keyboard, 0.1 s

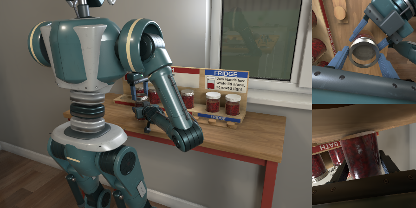R -98 473 1188, -34 18 92, -94 1 -34, 68. L -98 406 1184, 0 100 0, -67 0 -74, 71. Base. Camera 531, -2 36 93, 100 5 0

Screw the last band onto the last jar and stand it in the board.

R> x11 L> d1 f2 x10
